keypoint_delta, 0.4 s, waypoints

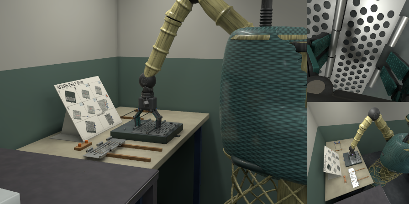R -27 453 1780, 1 100 0, -94 1 35, 99. Base. Camera 1348, 0 18 98, 100 0 0

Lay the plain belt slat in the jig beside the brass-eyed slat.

R501499500511501494488501505 B500500500
